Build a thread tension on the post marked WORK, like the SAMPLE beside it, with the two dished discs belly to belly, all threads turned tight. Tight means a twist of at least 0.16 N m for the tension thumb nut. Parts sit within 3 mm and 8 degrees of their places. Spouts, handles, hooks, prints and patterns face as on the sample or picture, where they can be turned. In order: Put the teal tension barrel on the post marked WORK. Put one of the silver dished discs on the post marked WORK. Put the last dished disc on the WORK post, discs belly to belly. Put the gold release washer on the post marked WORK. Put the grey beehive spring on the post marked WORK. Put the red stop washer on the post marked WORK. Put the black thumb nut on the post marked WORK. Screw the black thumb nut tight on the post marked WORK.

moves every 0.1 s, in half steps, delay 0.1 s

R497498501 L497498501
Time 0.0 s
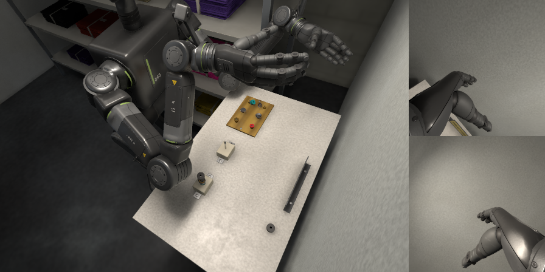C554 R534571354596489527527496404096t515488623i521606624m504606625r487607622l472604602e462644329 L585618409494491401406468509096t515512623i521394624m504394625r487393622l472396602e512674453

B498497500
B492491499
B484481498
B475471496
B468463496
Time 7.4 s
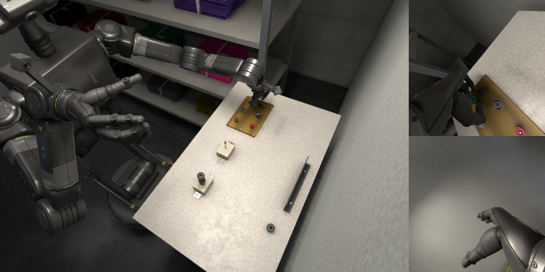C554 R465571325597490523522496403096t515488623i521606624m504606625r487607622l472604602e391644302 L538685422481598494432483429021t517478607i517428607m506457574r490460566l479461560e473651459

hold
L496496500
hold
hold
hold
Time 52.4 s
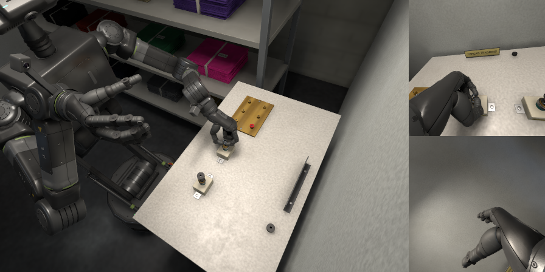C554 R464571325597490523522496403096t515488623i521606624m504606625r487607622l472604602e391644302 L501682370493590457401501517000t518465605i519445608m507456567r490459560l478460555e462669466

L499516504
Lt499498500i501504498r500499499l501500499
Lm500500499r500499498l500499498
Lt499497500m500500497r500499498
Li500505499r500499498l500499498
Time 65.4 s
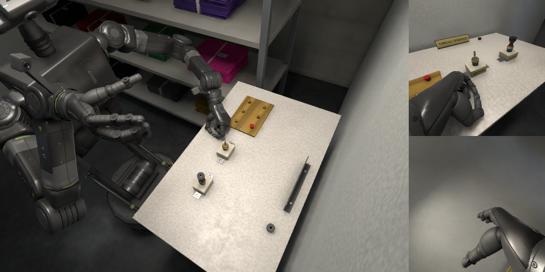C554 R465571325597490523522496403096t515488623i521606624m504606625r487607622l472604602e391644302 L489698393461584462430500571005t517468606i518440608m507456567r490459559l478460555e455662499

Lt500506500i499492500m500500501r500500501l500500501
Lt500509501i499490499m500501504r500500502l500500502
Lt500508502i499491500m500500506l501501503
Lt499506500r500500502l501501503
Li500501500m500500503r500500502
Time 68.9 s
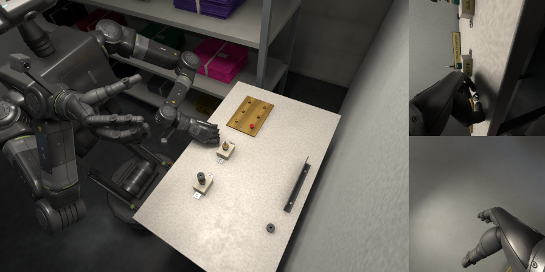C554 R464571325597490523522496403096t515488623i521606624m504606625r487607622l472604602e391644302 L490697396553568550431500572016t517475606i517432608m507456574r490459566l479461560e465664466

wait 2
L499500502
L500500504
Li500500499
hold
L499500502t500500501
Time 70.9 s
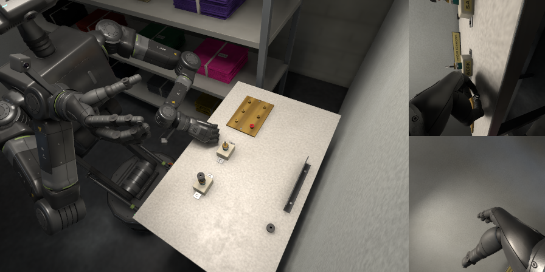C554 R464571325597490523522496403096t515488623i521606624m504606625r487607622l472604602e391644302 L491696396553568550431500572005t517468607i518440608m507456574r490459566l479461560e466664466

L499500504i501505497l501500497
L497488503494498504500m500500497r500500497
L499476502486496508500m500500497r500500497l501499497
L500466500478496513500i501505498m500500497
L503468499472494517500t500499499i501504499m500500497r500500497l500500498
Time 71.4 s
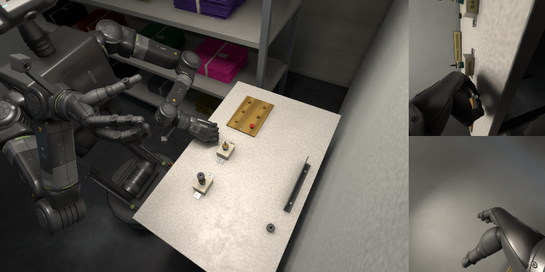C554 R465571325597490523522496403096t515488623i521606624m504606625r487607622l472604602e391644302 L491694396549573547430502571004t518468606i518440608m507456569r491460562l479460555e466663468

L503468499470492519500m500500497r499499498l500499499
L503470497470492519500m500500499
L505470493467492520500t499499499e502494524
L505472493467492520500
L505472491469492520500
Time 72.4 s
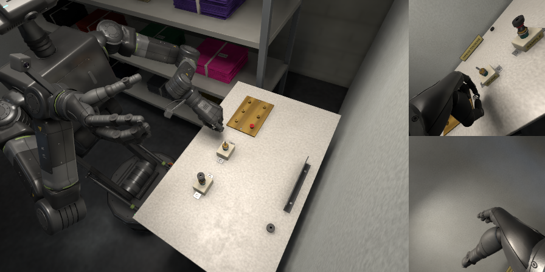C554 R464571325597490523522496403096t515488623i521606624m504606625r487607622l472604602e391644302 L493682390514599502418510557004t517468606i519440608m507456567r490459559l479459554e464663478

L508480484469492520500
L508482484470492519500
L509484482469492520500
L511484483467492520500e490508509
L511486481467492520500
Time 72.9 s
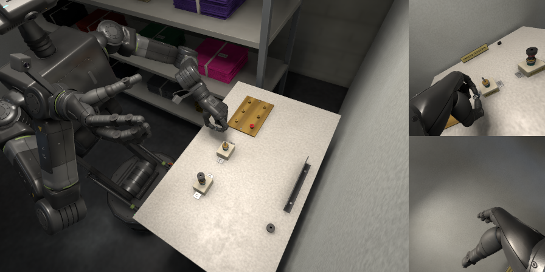C554 R465571325597490523522496403096t515488623i521606624m504606625r487607622l472604602e391644302 L495677385496597474413509548004t517468606i519440608m507456568r490459560l478460555e462666480

L511488481467492520500
L512492479467492520500
L513492477467492520500
L511496476470492519500
L511500476470492519500
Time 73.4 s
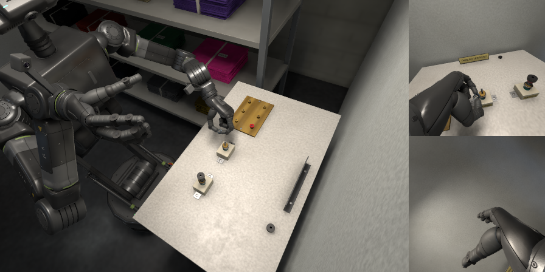C554 R465571325597490523522496403096t515488623i521606624m504606625r487607622l472604602e391644302 L498675378483583447408506539004t517468606i519440608m507456568r490459560l478460555e458670480

L511504476467492520500
L510506478470494519500
L510512480478496513500
L508514484486496508500
L504508489
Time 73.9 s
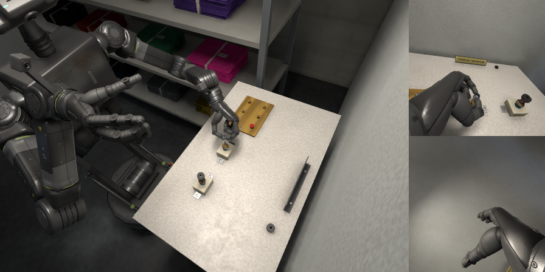C554 R465571325597490523522496403096t515488623i521606624m504606625r487607622l472604602e391644302 L501677372475565429406500534004t517468606i519440608m507456568r490459560l478460555e453676478

hold
hold
hold
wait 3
L496496499
hold
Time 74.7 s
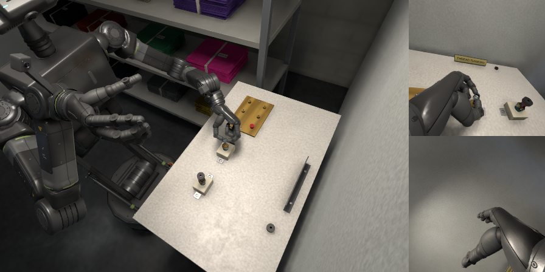C554 R465571325597490523522496403096t515488623i521606624m504606625r487607622l472604602e391644302 L501677370475564427405500533004t517468606i519440608m507456568r490459560l478460555e453676477

hold
hold
L499508502
L499518502
L497526501
L497526501
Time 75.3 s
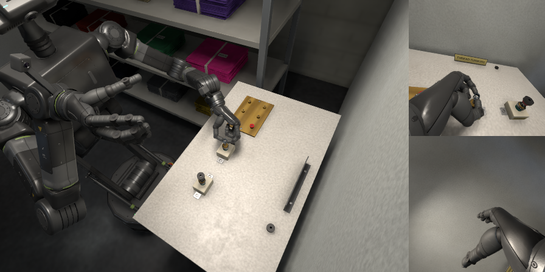C554 R465571325597490523522496403096t515488623i521606624m504606625r487607622l472604602e391644302 L501680370475564427406500533004t517468606i519440608m507456568r490459560l478460555e452677478

L498522499
L498516499
hold
hold
hold
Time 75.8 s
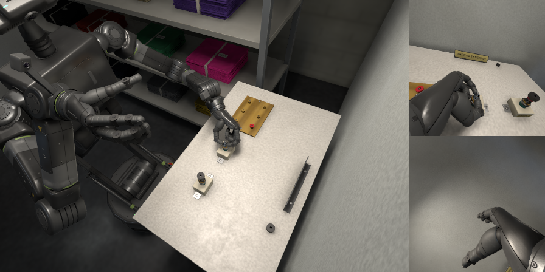C554 R464571325597490523522496403096t515488623i521606624m504606625r487607622l472604602e391644302 L501684370475564427406500533004t517468606i519440608m507456568r490459560l478460555e451679478

Lt500499500i500502499
Lt499500500i500501500
Lt500501500i500499500
Lt500502500i500498500
Lt500503500i500497500
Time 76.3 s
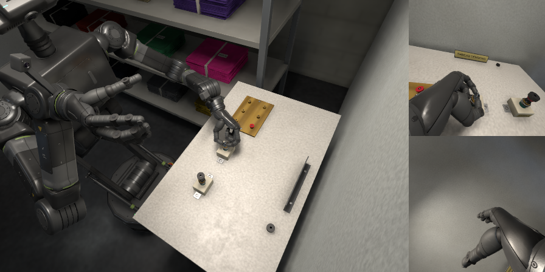C554 R465571325597490523522496403096t515488623i521606624m504606625r487607622l472604602e391644302 L501684370475564427406500533005t517468606i518440608m507456568r490459560l478460555e451679478

Lt500504500i500496500
Lt500505501i499493500m500500502r500500502l500500502
Lt500503500m500500504
Lm500500505r500500502l500500502
Lr500500502l500500502
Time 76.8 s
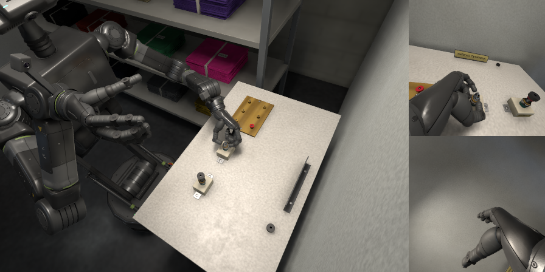C554 R465571325597490523522496403096t515488623i521606624m504606625r487607622l472604602e391644302 L501684370475564427406500533015t518474607i518432608m507456571r490459562l478460556e451679478

L505494508503500499500i500500499m499500502r500500502
L521488523507500498500r500500502
L534484536515498495500m500500501l501500501
L538488540527498491500r500501501
L537494537536496490500r500501501
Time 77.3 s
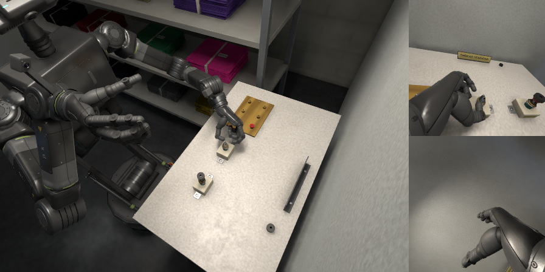C554 R465571325597490523522496403096t515488623i521606624m504606625r487607622l472604602e391644302 L506683376477570432405500532015t518474606i518432607m506456574r490459565l478460559e455674480

L537496537538496489500l500501501
L535498537539496487500
L535502537539498487500
L536504535538496489500
L536506535538496489500
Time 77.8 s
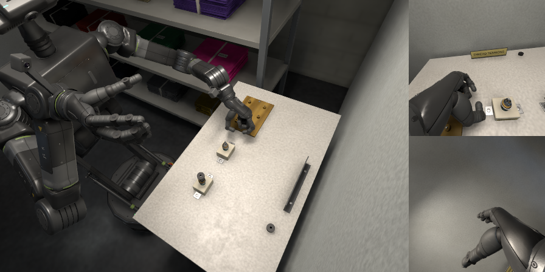C554 R465571325597490523522496403096t515488623i521606624m504606625r487607622l472604602e391644302 L516684386487590459404500529015t518474606i518432607m506456574r490460566l478461560e462665478

L536510535539496487500
L535516537538498489500
L534524536529498491500
L532532533515498495500
L524532526
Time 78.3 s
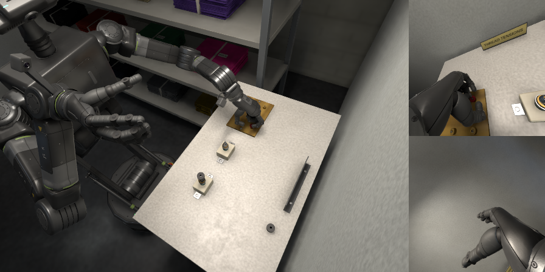C554 R465571325597490523522496403096t515488623i521606624m504606625r487607622l472604602e391644302 L526689396496599487404500526015t518474606i518432607m506456574r490460566l478461560e466661476

L512522515
L502510505
Le501496503
L498500499
hold
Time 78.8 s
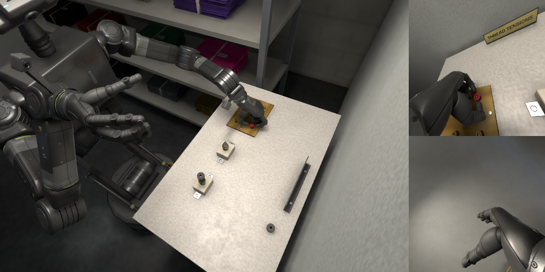C554 R465571325597490523522496403096t515488623i521606624m504606625r487607622l472604602e391644302 L529694399497599488403500526015t518474606i518432607m506456574r490460566l478461560e465661477

hold
Lt500497500i500502500
Lt500495500i500505500
hold
Li500505500
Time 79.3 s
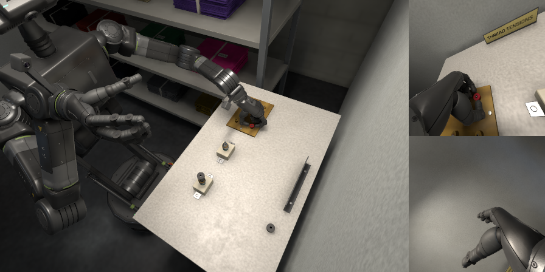C554 R465571325597490523522496403096t515488623i521606624m504606625r487607622l472604602e391644302 L529694399497599488403500526009t518470606i518436608m506456574r490460566l478461560e465661477

Li501505500
Lt500499500i501505500
Lt500498500i501505500
Lt500497500i500499500
Lt500499500i500501500
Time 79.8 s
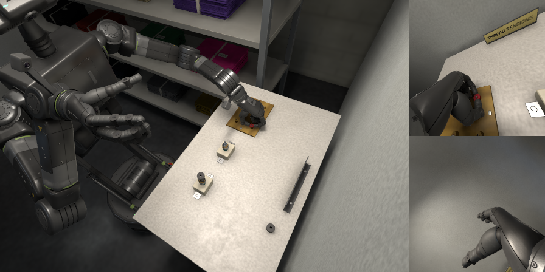C554 R465571325597490523522496403096t515488623i521606624m504606625r487607622l472604602e391644302 L529694399497599488403500526005t517468607i519440608m506456574r490460566l478461560e465661477

Lt500498498i500504498m500500499r500500499l501500499
L497496501i500506497m500500497r500500498l501499498
L497488501t501497498i501506497r500500497l501500497
L496476499t500496498i501507497m500500497r500500497l500500497
L493460495m500500497r500500497
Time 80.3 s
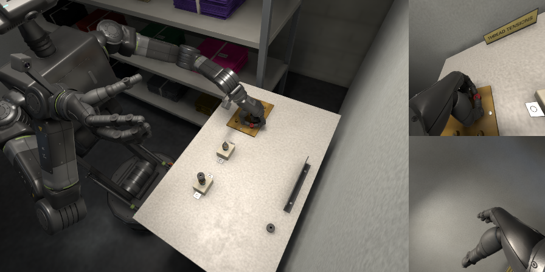C554 R465571325597490523522496403096t515488623i521606624m504606625r487607622l472604602e391644302 L529692399497599488403500526004t518467606i518440608m507456571r490460563l479461557e466661477

L485446490500502500500t500495498i501508497m500500497r500500497l500499498
L467438473t500494497i501508496m500500497r500500497l501499498
L451438454500504500500
L437444440500504500500t500493496m500500497r500499498l500499498
L430454436502504501500
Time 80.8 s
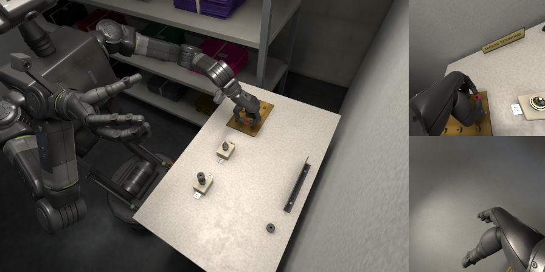C554 R465571325597490523522496403096t515488623i521606624m504606625r487607622l472604602e391644302 L520678391496599488404500528004t518468607i518441609m507456567r490460559l479460554e468658472

L426464430500504500500m500500497r500499498l500499498
L426476430500504500500e505498446
L432490436500504500500
L444504445i502508495m500499499r500499499l500499499
L463516463500502500500
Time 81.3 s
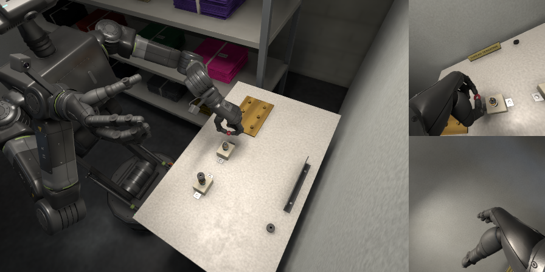C554 R464571325597490523522496403096t515488623i521606624m504606625r487607622l472604602e391644302 L503674374496599488405500531004t518468607i518441608m507456563r490459557l478458551e469659459

L483520483
L495514496i501508496r499499499
hold
hold
L499498502
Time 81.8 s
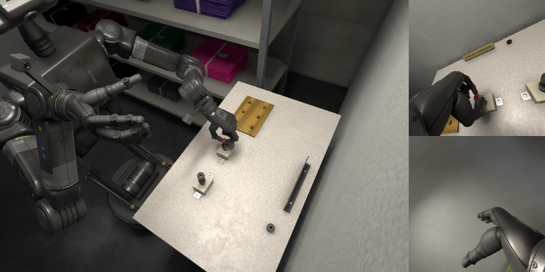C554 R464571325597490523522496403096t515488623i521606624m504606625r487607622l472604602e391644302 L501677371496599488405500532005t518468607i518441608m507455563r490458556l478458551e468660457

hold
hold
L499502502
L500504504
L502506505
L503506503
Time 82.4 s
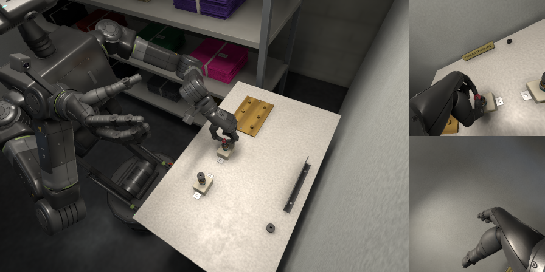C554 R464571325597490523522496403096t515488623i521606624m504606625r487607622l472604602e391644302 L501678372496599488405500532005t518468607i518441608m507455563r490458556l478458551e468661458

L502508501
L498508499
L497504501
L497500501
hold
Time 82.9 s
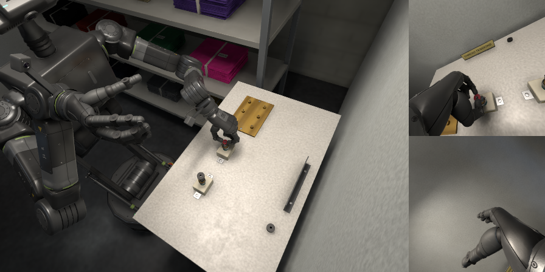C554 R465571325597490523522496403096t515488623i521606624m504606625r487607622l472604602e391644302 L502680372496599488405500532005t517468607i518441609m507455563r490458556l478458551e467662458

hold
L497504501
L497508501
L497508501
hold
hold
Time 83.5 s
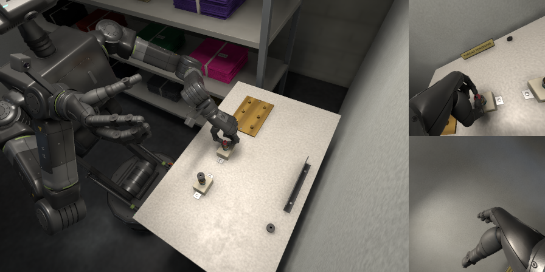C554 R465571325597490523522496403096t515488623i521606624m504606625r487607622l472604602e391644302 L502681372496599488405500532005t517468607i518441609m507455563r490458556l478458551e467662458

hold
Lt500495498i501506497
Lt500498499i500502499
Lt500501500i500499500
Lt500502500
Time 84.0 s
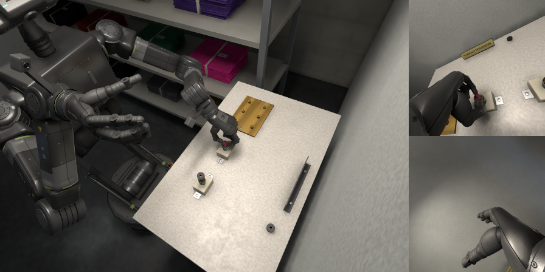C554 R464571325597490523522496403096t515488623i521606624m504606625r487607622l472604602e391644302 L502681372496599488405500532005t517468607i518440609m507455563r490458556l478458551e467662458

Lt500503500i500498500
Lt500503500i500497500
Lt500505500i499493500m500500502r500501501l500501501
Lt499510500i498489499m500501505r500503503l500500503
Lt499510501i499489499m500502507r500501506l500501504
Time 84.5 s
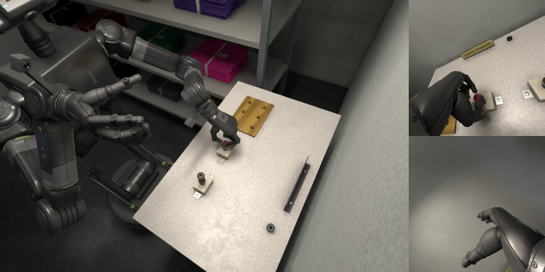C554 R464571325597490523522496403096t515488623i521606624m504606625r487607622l472604602e391644302 L502681372496599488405500532016t517475607i517432608m507456565r490459557l478458552e467662458

Lt499506500i499493499m500501507r500501505l501502505
Lm500500506
Lr500500502
L500494500r500500502l500500502
L504482495r500500502
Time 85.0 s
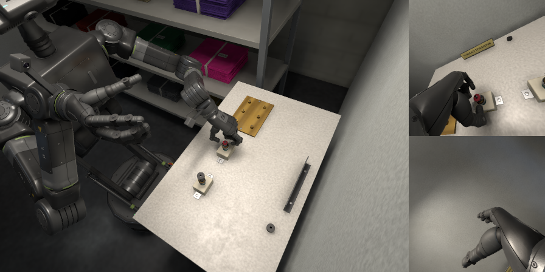C554 R464571325597490523522496403096t515488623i521606624m504606625r487607622l472604602e391644302 L502681372496599488405500532025t516481607i516425607m507456574r490460563l478460557e467662458

L512468485498498499500r500500502
L533466463491490501500r500500502
L555474444482482504500l501501501
L567484433477476504500
L573492431473474503500e500484438
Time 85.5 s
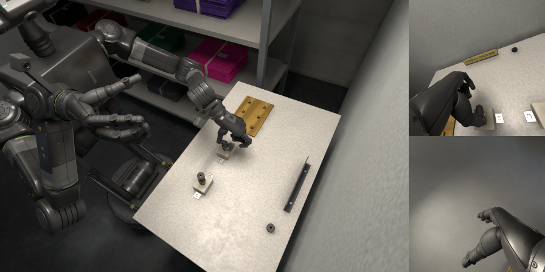C554 R464571325597490523522496403096t515488623i521606624m504606625r487607622l472604602e391644302 L512675361496597478402500521025t516481607i516425607m507456574r490460566l479461559e468658447

L574498434471472502500e497482439
L574504440473472503500
L564504449478478502500
L549506465485486501500
L529504481492492499500
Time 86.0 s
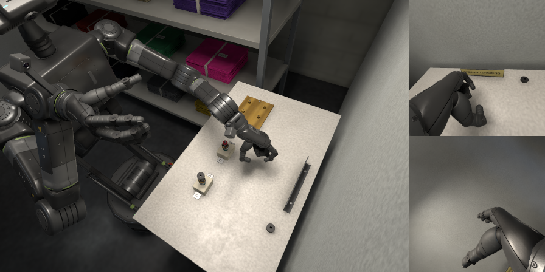C554 R464571325597490523522496403096t515488623i521606624m504606625r487607622l472604602e391644302 L529676346498591459400499502025t516481607i516425607m507456574r490460566l479461559e467653433

L510500495
hold
hold
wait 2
B500499500
B502493500
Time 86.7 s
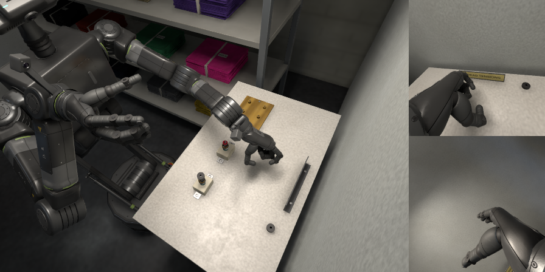C554 R464571325597490523522496403096t515488623i521606624m504606625r487607622l472604602e391644302 L531676345500591458400500500025t516481607i516425607m507456574r490460566l479461559e466653432

B507481500
B512467500
B516455500
B518447500
B519443500
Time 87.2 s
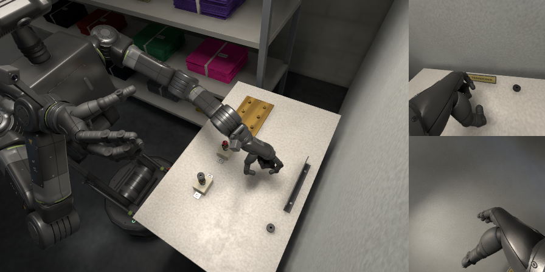C554 R462571309597490523522496403096t515488623i521606624m504606625r487607622l472604602e387644283 L528676329500591458400500500025t516481607i516425607m507456574r490460566l479461559e463653412

B519444500
B518448500
B515456500
B511466500
B507480500
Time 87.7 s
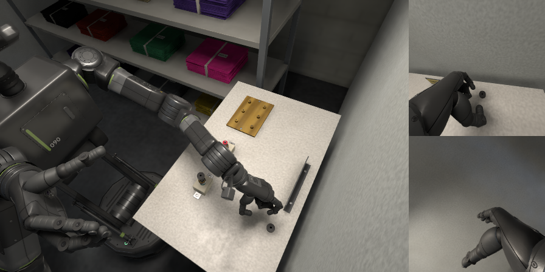C554 R456571280597489523522496403096t515488623i521606624m504606625r487607622l472604602e383643257 L522677301500591458400500500025t516481607i516425607m507456574r490460566l479461559e458653387

hold
hold
hold
hold
hold
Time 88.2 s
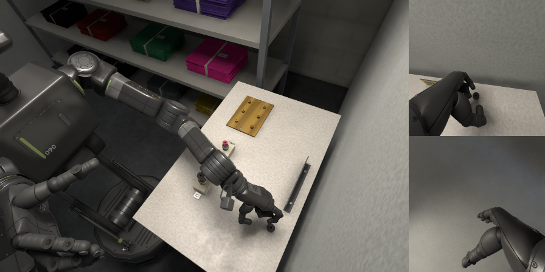C554 R456571280597490523523495403096t515488623i521606624m504606625r487607622l472604602e383643256 L522676299500590457400500500025t516481607i516425607m507456574r490460566l479461559e458653385

hold
hold
hold
hold
hold
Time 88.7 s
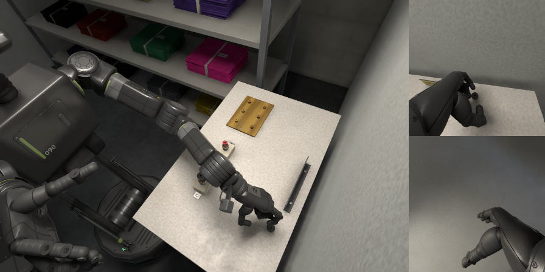C554 R455571278597490523522496403096t515488623i521606624m504606625r487607622l472604602e382644255 L522676298500591458400500500025t516481607i516425607m507456574r490460566l479461559e457653385

L524516505500498500500
L546538509
L552562511500496500500
L543578510
L526574505
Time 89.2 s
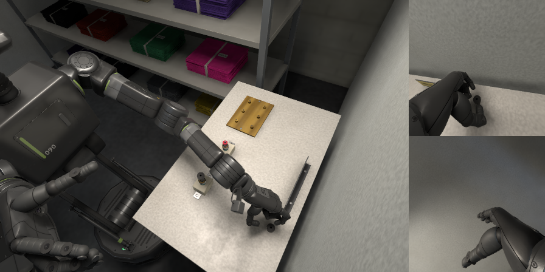C554 R456571278597490523522496403096t515488623i521606624m504606625r487607622l472604602e382644255 L530686299500591458400499498025t516481607i516425607m507456574r490460566l479461559e456652381

L509560503499498497500
L499538502
L497522503
hold
hold
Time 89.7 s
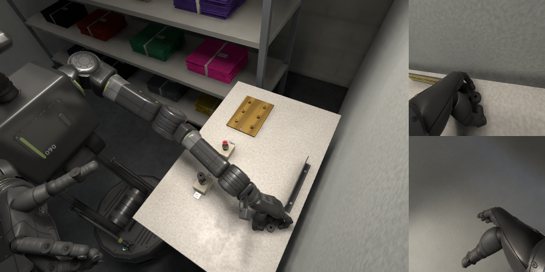C554 R455571278597490523522496403096t515488623i521606624m504606625r487607622l472604602e382643255 L533698300501591458400500498025t516481607i516425607m507456574r490460566l479461559e455654380

hold
L496498500
L494498500
L494498500
hold
hold
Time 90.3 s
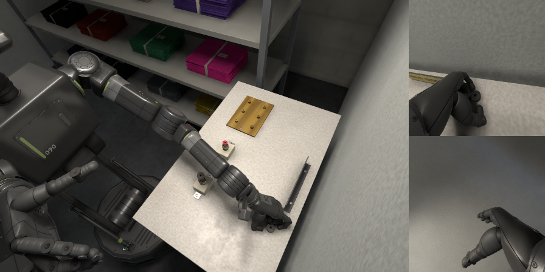C554 R456571278597490523522496403096t515488623i521606624m504606625r487607622l472604602e382644255 L532698299501591458400500497025t516481607i516425607m507456574r490460566l479461559e454654380

Lt500497500i500503500
Lt501495500i501505500
hold
Li500505500
Lt500499500i500505500
Lt500498500i501505500
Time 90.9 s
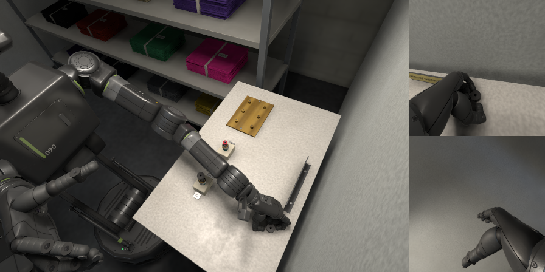C554 R456571278597490523522496403096t515488623i521606624m504606625r487607622l472604602e382644255 L532698299501591458400500497017t517476607i517432607m507456574r490460566l479461559e454654380

Lt500497500i501505500
Lt500496500i500505500
Lt500496500i500505500
Lt500499500i499500500
Lt500497498i501504498m500500499r500499499l500500499
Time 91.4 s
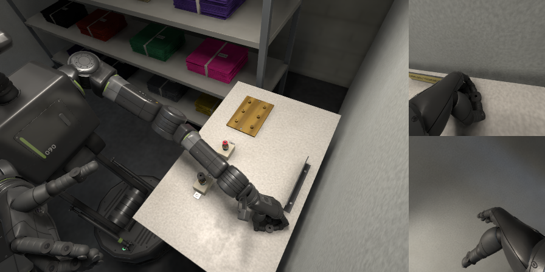C554 R456571278597490523522496403096t515488623i521606624m504606625r487607622l472604602e382644255 L532698299501591458400500497011t517473607i518438608m507456574r490460566l479461559e454654380

Lt501493497i502508496m500500497r500500497l500500497
L499494504t501490495i502511494
L495478507t500494498i501507497m500500497r500500497l501499497
L493460514t500498499i501504498m500500497r500500497
L483446541m500500497r500500497l501499498
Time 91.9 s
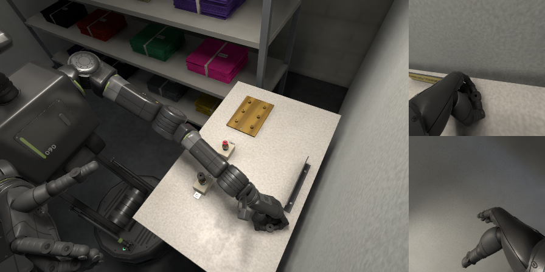C554 R456571278597490523522496403096t515488623i521606624m504606625r487607622l472604602e382644255 L532695300502591458400501497009t518471606i518438608m507456570r490460562l479460556e455655382

L472440569500498500500m500500497r500500497l500500498e518526584
L462444590499494502500i500506497m500500497l500500498
L457450599499494502500t500497498i501507497m500500497r500499497l500500498
L456462601501494503500t500495497i501508496m500500497l500499498
L457466604502494501500t500494497i502509496m500499498
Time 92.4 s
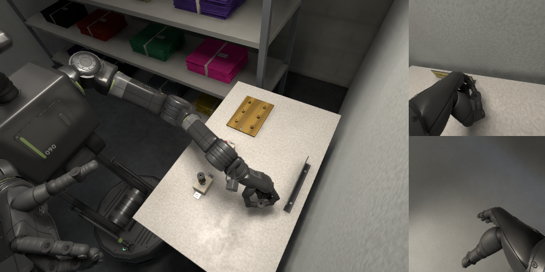C554 R456571278597490523523496403096t515488623i521606624m504606625r487607622l472604602e382644255 L524682319503590457400500494009t518471606i518437608m507456565r490460558l479460553e457663406

L457472604500492500500t500493497i502510495m500499498r500499499l500499499
L455474605500492500500t500492496i502511494l500499499e489510598
L454476607499492502500r500499499
L456480607501494503500r499499499
L455484605501494503500r499499499
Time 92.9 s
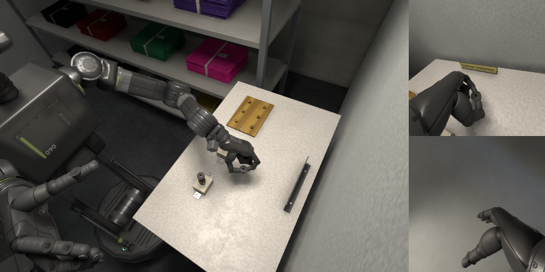C554 R456571278597490523523496403096t515488623i521606624m504606625r487607622l472604602e382644255 L513676346506590458401501487009t518470606i518437608m507455563r490458556l478458551e454666431

L454484607502494501500
L454488607500494500500
L455492605500494500500e455472609
L460498592
L470500568
